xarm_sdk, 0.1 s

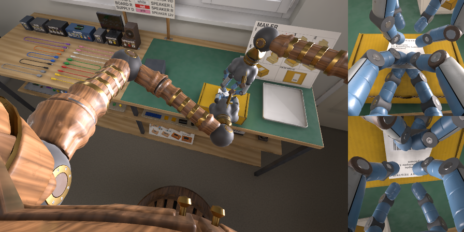R 714 -106 891, 0 18 -98, 74 66 12, 36, tips 0 -28 179, 28 0 178, 0 27 179, -28 0 179. L 643 -93 878, 90 -5 -42, 26 -72 64, 3, tips 0 12 179, 12 2 177, 1 -10 179, -10 0 178. Base. Camera 103 16 1543, 50 14 -86, 26 -97 0
right.set_servo_cartesian([713.7, -106.0, 891.5, 172.9, -7.7, 132.6])
right.set_gripper_position(158)
right.move_thumb(0.0, -28.4, 179.1)
right.move_index(27.9, 0.4, 178.4)
right.move_middle(0.0, 27.5, 179.0)
right.move_ring(-27.5, -0.2, 178.8)
left.set_servo_cartesian([642.6, -93.2, 878.2, 123.5, -39.8, 64.0])
left.set_gripper_position(13)
left.move_thumb(0.0, 12.3, 178.8)
left.move_index(11.6, 1.5, 177.3)
left.move_middle(1.2, -10.3, 179.0)
left.move_ring(-10.2, 0.1, 178.3)
base.move(0.0, 0.0, 0.0)

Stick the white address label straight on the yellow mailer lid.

right.set_servo_cartesian([710.9, -96.0, 871.4, 178.3, -1.8, 132.1])
right.move_index(28.0, 0.6, 178.9)
right.move_middle(0.0, 27.1, 179.0)
right.move_ring(-26.8, -0.2, 178.7)
left.set_servo_cartesian([638.5, -93.0, 866.4, 123.5, -39.8, 63.9])
left.set_gripper_position(0)
left.move_thumb(0.0, 7.1, 175.9)
left.move_index(1.2, 0.5, 171.1)
left.move_middle(0.3, 0.9, 172.8)
left.move_ring(-1.0, -0.9, 173.2)
base.move(-0.1, -0.1, 0.0)
